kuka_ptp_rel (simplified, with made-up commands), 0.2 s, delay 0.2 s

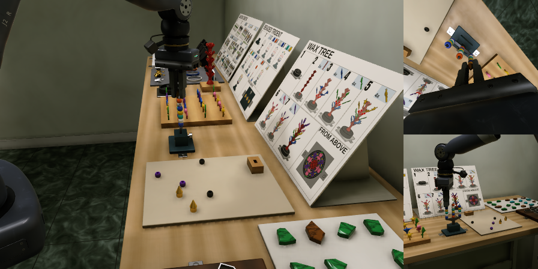R joints -10 45 67 0 68 165, 589 91 145, 0 0 -100, -42 91 0, 13. Torso joints 546. Base. Camera 102 -608 420, 57 70 -43, 77 -63 -1

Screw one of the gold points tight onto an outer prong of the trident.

PTP_REL {A1 0.02, A2 0.05, A3 -0.09, A4 0.04, A5 0.12, A6 -0.30}
GRIP(28.3)
